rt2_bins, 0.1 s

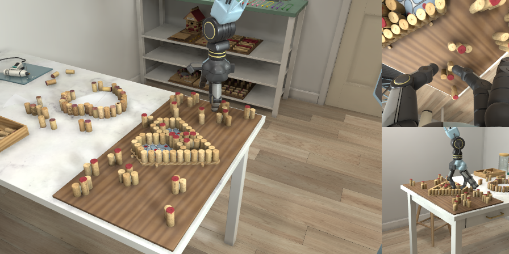R 547 -485 112, 1 -3 -100, 19 -98 3, 29, tips 0 -28 176, 30 118 162, 0 25 178, -30 123 159. Camera 534 640 722, 7 -84 -54, -99 -10 2

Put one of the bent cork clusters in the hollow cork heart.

0 118 122 127 128 128 127 206 128 128 128 128 127 129 128 128 128 128 128 128
